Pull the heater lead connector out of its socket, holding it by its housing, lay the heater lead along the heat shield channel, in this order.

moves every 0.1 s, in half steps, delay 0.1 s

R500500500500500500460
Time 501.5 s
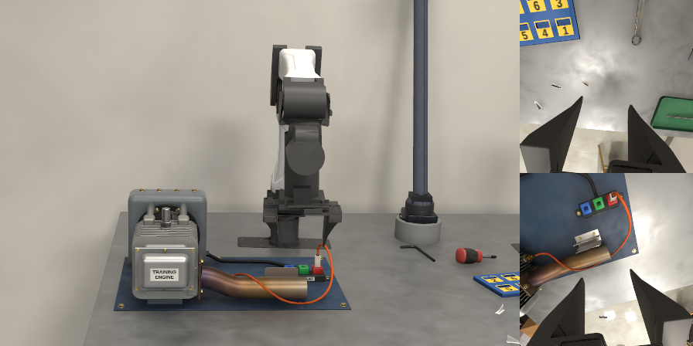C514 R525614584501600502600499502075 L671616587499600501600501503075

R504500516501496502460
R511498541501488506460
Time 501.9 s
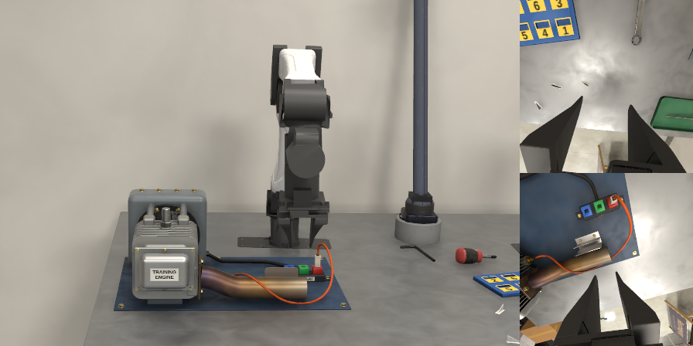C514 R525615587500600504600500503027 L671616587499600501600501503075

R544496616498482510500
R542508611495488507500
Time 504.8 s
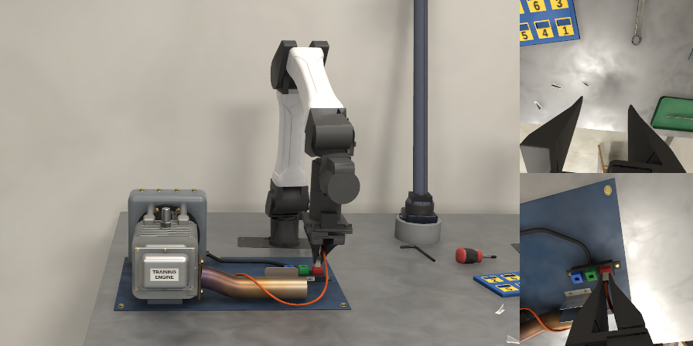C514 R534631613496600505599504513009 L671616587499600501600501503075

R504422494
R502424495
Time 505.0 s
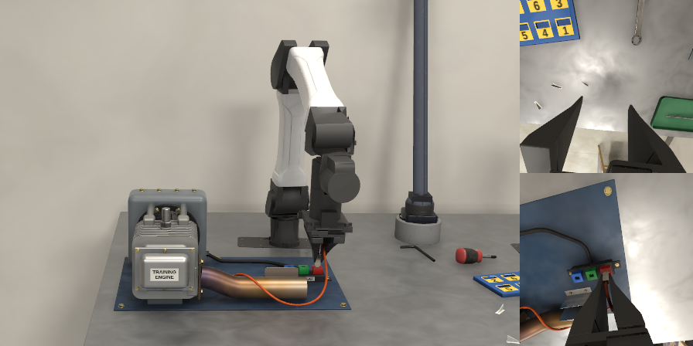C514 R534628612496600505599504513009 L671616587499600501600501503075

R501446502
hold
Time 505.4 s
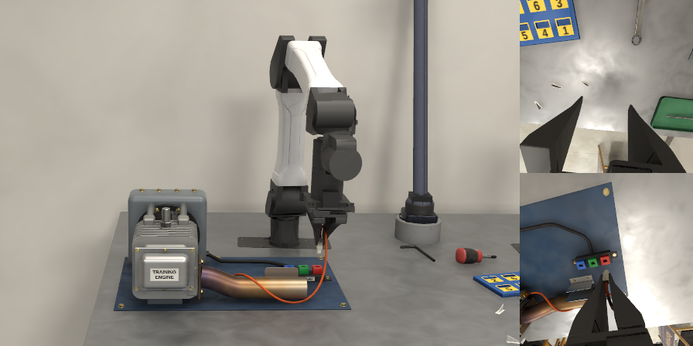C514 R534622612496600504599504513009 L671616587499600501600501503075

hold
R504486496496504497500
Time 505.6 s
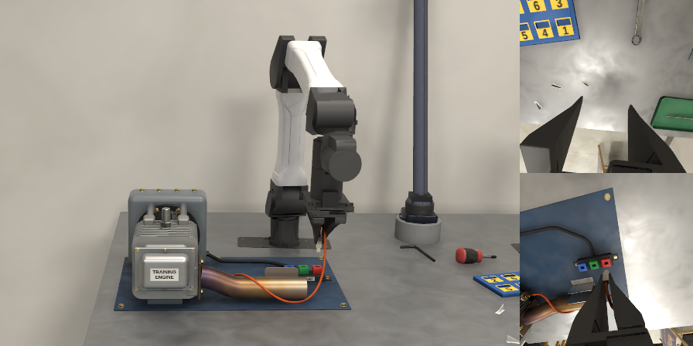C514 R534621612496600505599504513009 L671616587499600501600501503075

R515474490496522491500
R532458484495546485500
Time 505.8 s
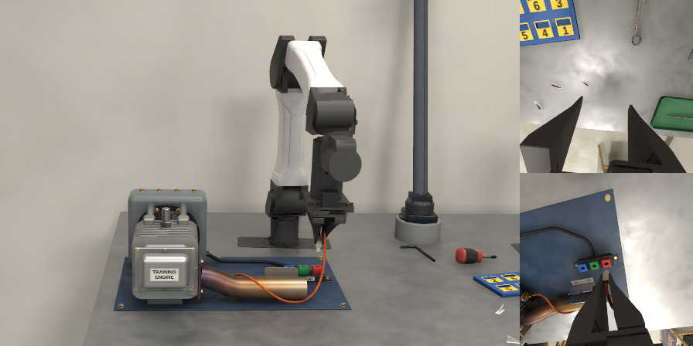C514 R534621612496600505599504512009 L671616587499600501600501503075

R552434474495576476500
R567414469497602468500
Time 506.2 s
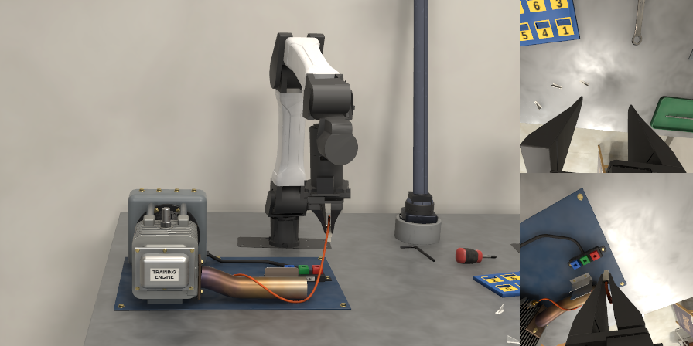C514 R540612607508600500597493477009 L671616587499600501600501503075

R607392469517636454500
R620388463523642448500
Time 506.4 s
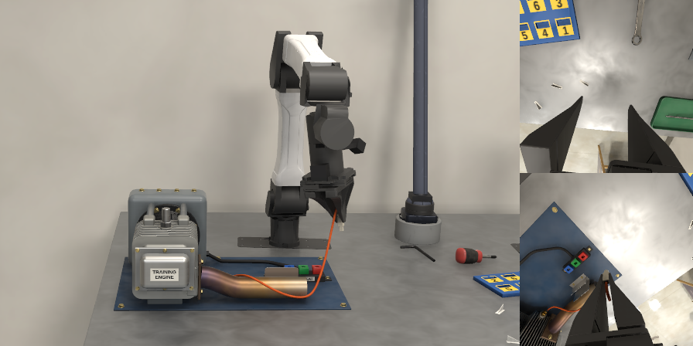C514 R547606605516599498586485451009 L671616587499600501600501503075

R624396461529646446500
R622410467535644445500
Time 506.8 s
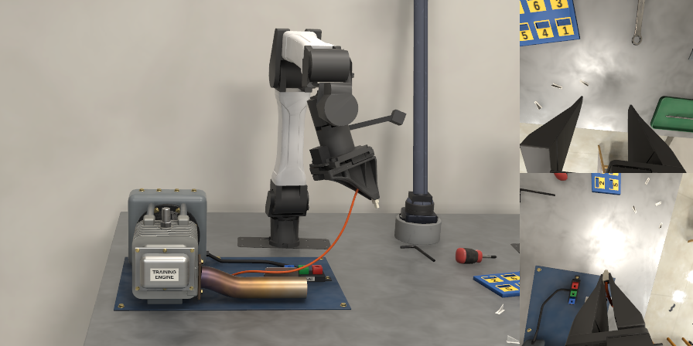C514 R560596600532594494544479413009 L671616587499600501600501503075

R587498526533566472500
R570536543532544480500
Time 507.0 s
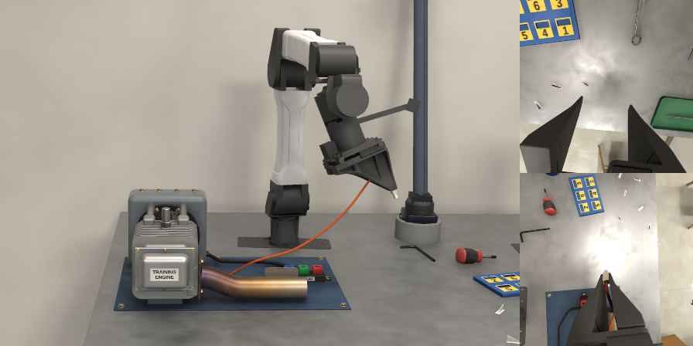C514 R569593602540591493521484403009 L671616587499600501600501503075

R557568543530528488500
R550586533525518492500
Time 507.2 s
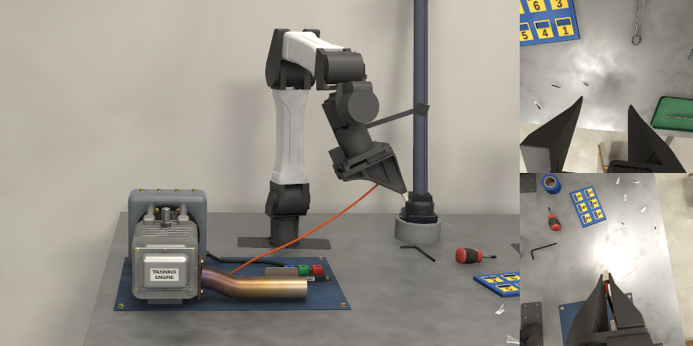C514 R572598606541591499513493401009 L671616587499600501600501503075

R546586511519508493500
R541578489513500494500
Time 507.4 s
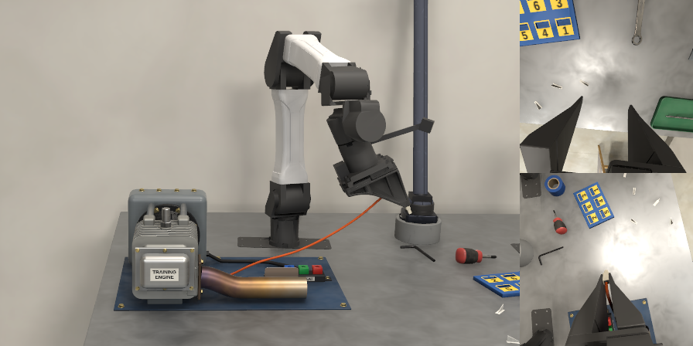C514 R575605609541591504511499401009 L671616587499600501600501503075

R539562470507498492500
R534546461503496492500
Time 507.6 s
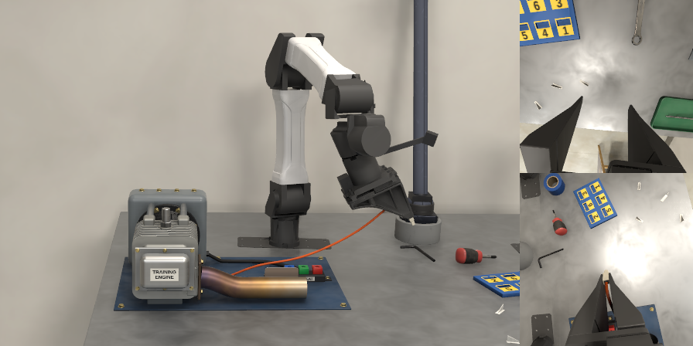C514 R577610608541591507511502401009 L671616587499600501600501503075

R528528471
hold
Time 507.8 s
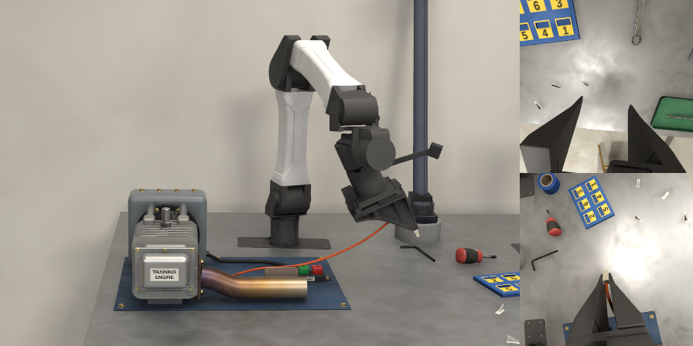C514 R578614605542591507511503401009 L671616587499600501600501503075

R517500489
R514496493499496494500
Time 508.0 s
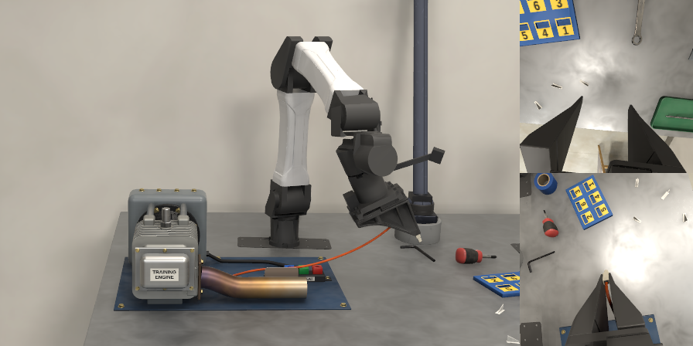C514 R579614604542590507512502401009 L671616587499600501600501503075

hold
hold
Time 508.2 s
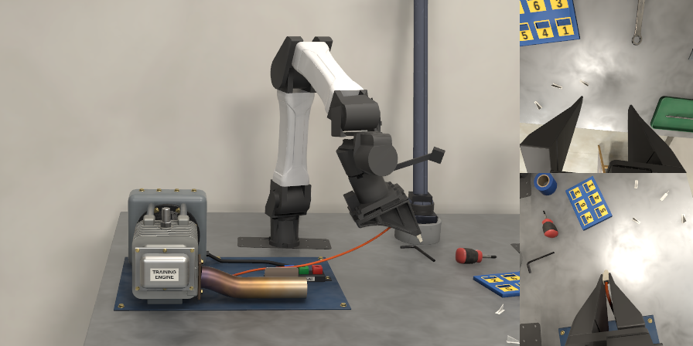C514 R579614604543590507512502401009 L671616587499600501600501503075

R518506478497498495500
R525516461496498493500
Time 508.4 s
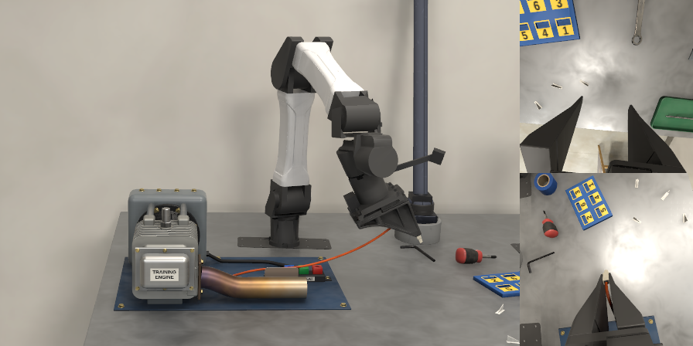C514 R579615604542590508512503401009 L671616587499600501600501503075

R538536446
R546558439
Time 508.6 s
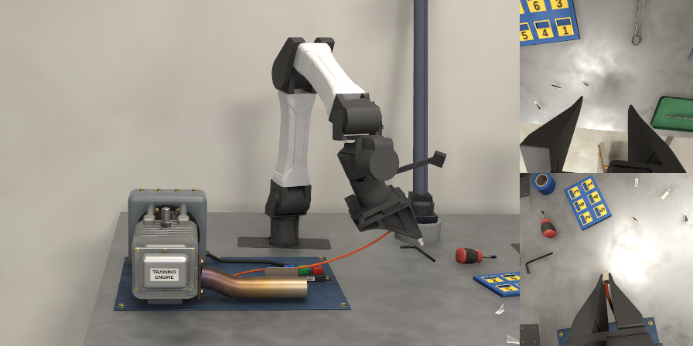C514 R580617602542590508512504401009 L671616587499600501600501503075

R543582452497500495500
R539600470499500498500
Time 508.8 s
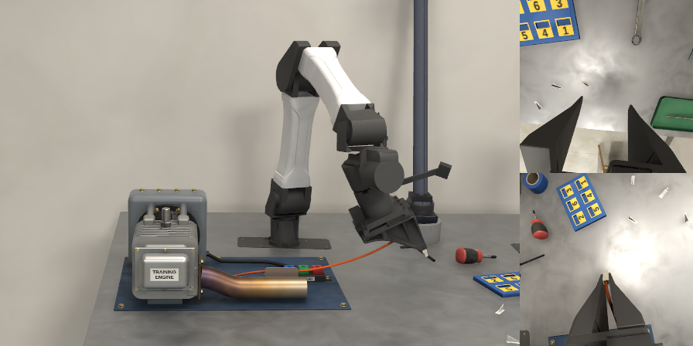C514 R582623598542590509512504401009 L671616587499600501600501503075

R530598485
R521592498
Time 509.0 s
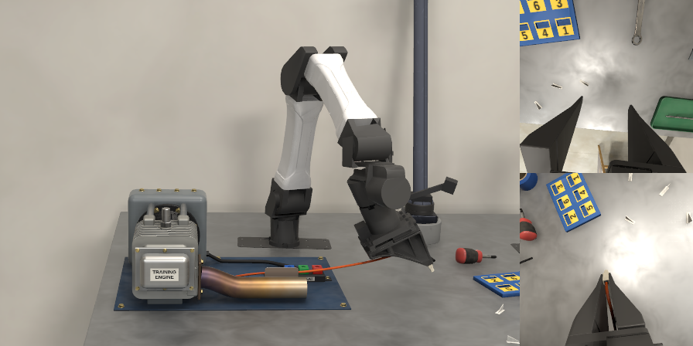C514 R585629597543590509512504401009 L671616587499600501600501503075

R516574501
R514552497
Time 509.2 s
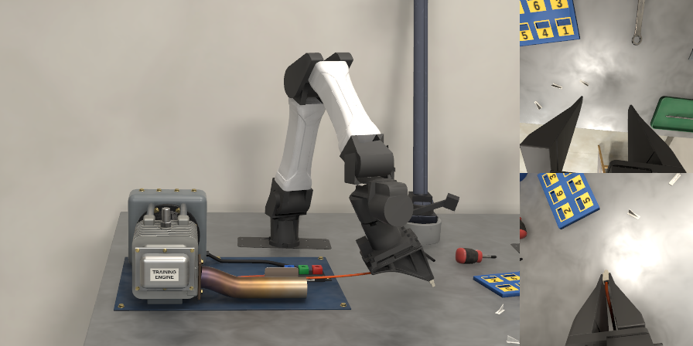C514 R585634598542590510512505401009 L671616587499600501600501503075

hold
R511520495
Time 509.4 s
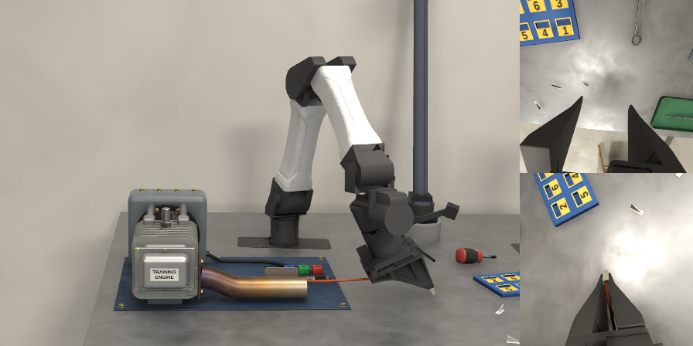C514 R586638597543590509512504401009 L671616587499600501600501503075

hold
hold
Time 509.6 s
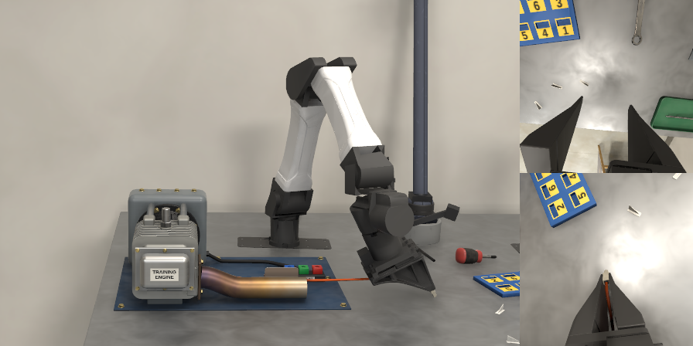C514 R586638597543590507512502401009 L671616587499600501600501503075

R506516504502500499500
R504516504502500499527
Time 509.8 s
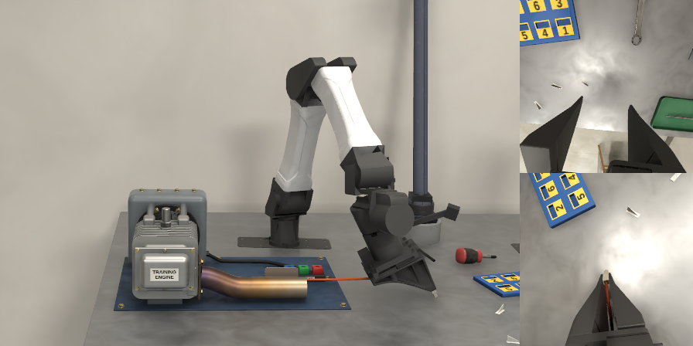C514 R586638596543590507512502401009 L671616587499600501600501503075

hold
hold
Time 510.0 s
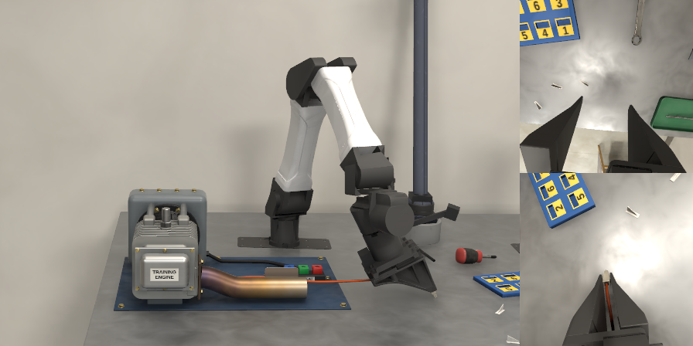C514 R586638596544590507512502401026 L671616587499600501600501503075

hold
R502508508
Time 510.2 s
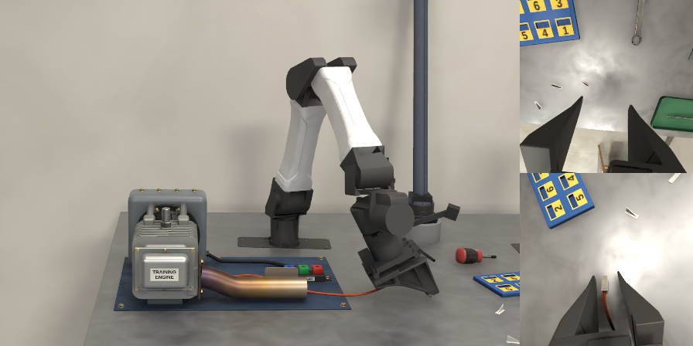C514 R586638596544590506512501401036 L671616587499600501600501503075

R499472503503500501500
R492428497500498500500
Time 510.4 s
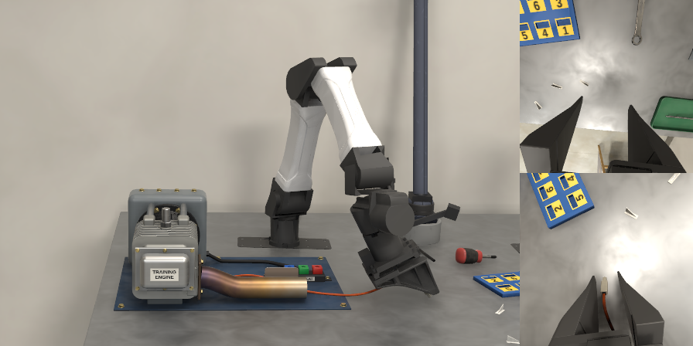C514 R586638596544590506512501401036 L671616587499600501600501503075

R465388493498488505500
R433354486493474512500
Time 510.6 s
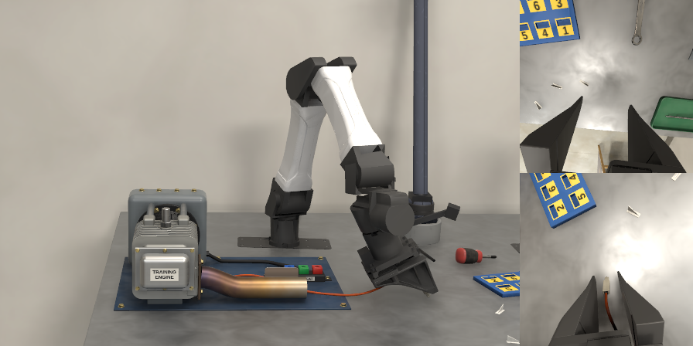C514 R586636596543590508512504401036 L671616587499600501600501503075

R386354490489452523500
R337380509494430537500
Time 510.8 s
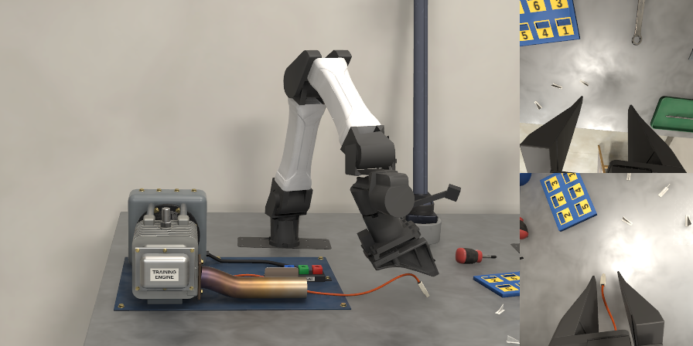C514 R583625592542590506516499401036 L671616587499600501600501503075

R304418537496412546500
R286448559499400552470
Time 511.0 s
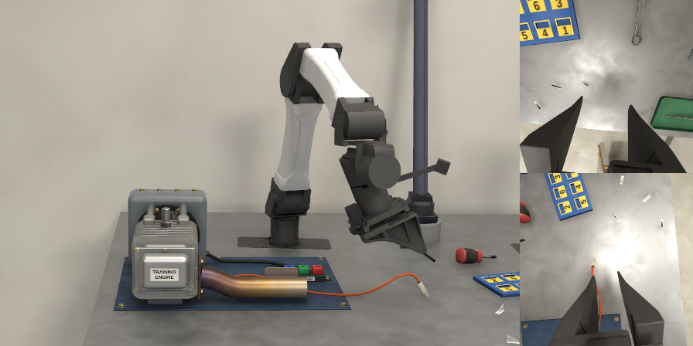C514 R574614588536593503526493404036 L671616587499600501600501503075

R281480568500392554500
R283500567499386552500
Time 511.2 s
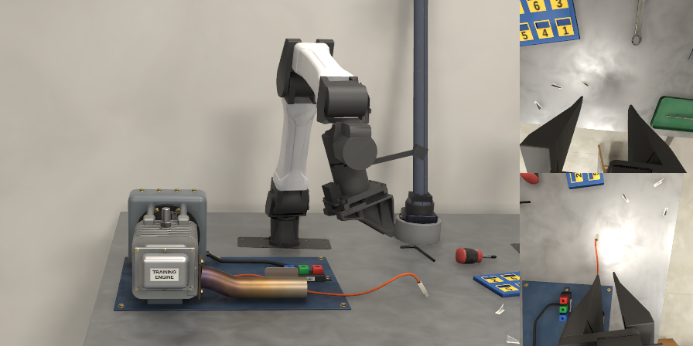C514 R559609589524597505544494411011 L671616587499600501600501503075

R288514554493384548500
R292518536484384544500
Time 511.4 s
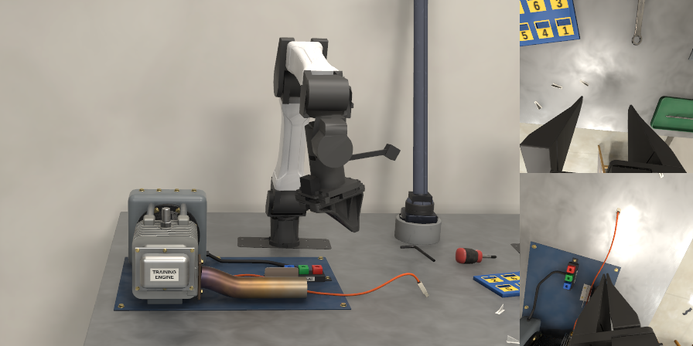C514 R542610594508599510568502427003 L671616587499600501600501503075

R297528518477388538500
R306536505472392534500
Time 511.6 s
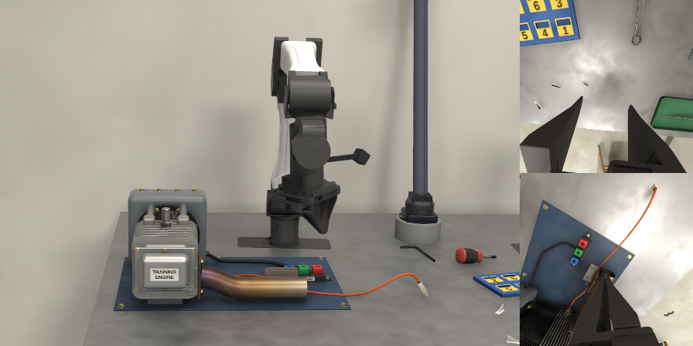C514 R531612596500600509580505440003 L671616587499600501600501503075

R322544488471402528500
R344552473470414521500
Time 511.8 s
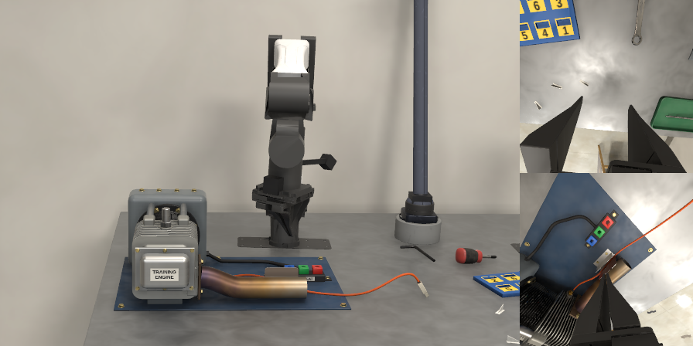C514 R518615599493600503590508458003 L671616587499600501600501503075

R373550465474428515500
R404542463476442510500
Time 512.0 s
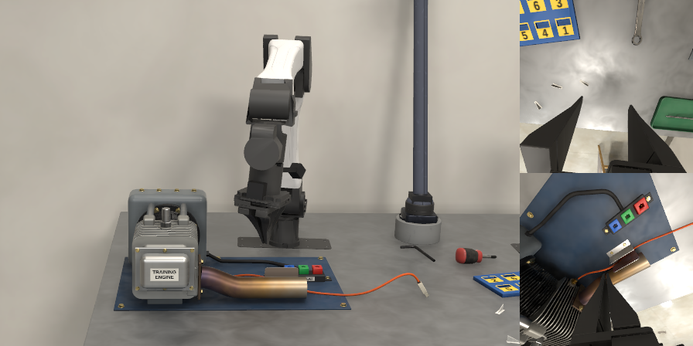C514 R505620599489599496597510476003 L671616587499600501600501503075

R438524464479458508500
R463510471
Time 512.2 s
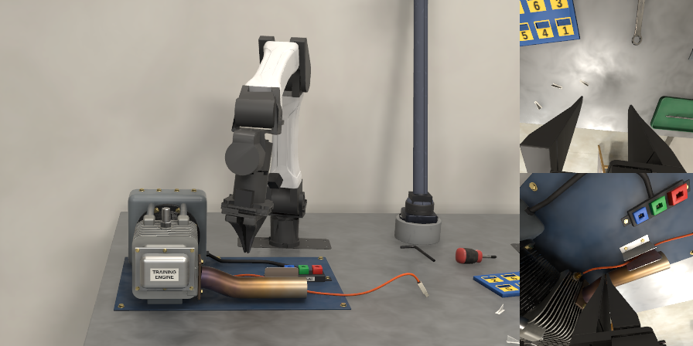C514 R499623597487599491598511486003 L671616587499600501600501503075

hold
R494498487
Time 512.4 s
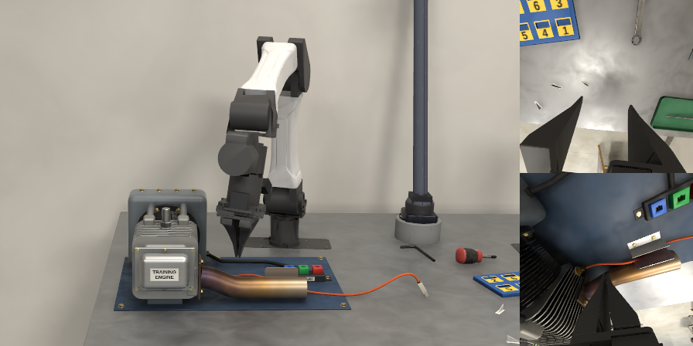C514 R498624595487598489599512490003 L671616587499600501600501503075

R497500495494492501500
R496510500493494504500
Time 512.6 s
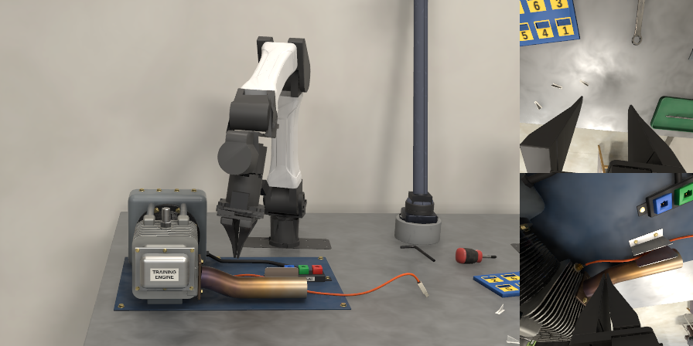C514 R497624594486598487599513492003 L671616587499600501600501503075

R494524501495494507500
R492544502495494507500
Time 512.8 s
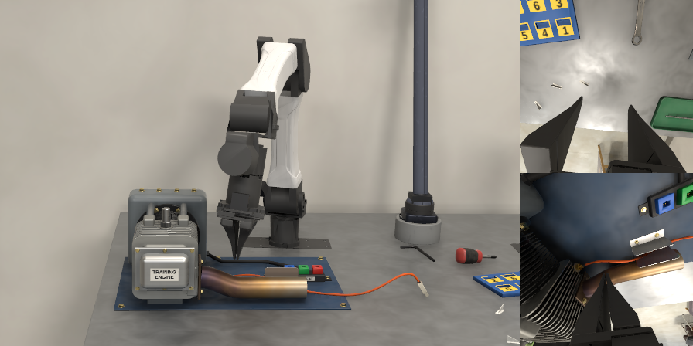C514 R497625594486598486599513493003 L671616587499600501600501503075

R490560498
R490566494
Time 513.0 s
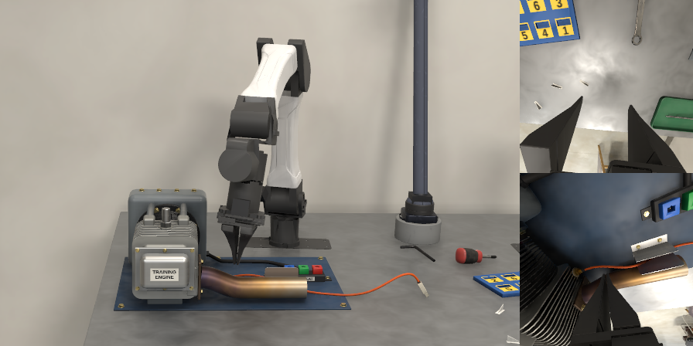C514 R497629596486598487599514494003 L671616587499600501600501503075

R493566490
R496558487495498503500
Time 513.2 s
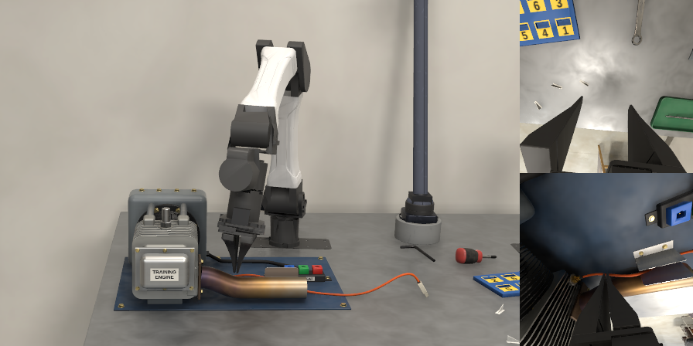C514 R497633596485598486599514494003 L671616587499600501600501503075

R496552487
hold
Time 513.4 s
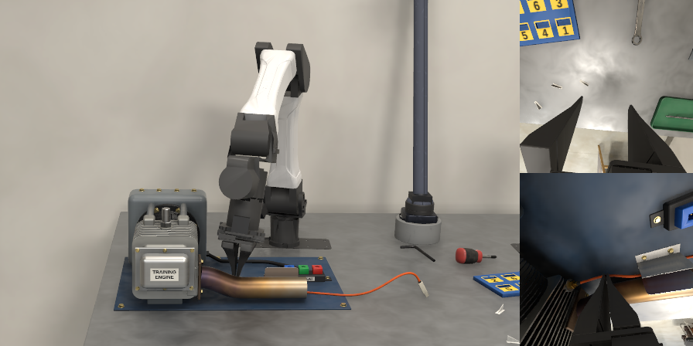C514 R497636595485598485599514494003 L671616587499600501600501503075

hold
R496518497
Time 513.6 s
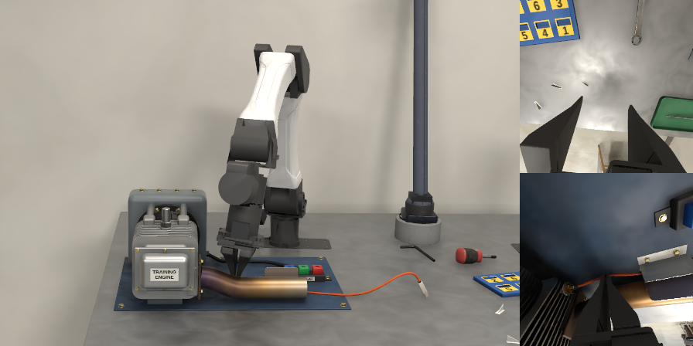C514 R497638594485597484599515494003 L671616587499600501600501503075

hold
hold
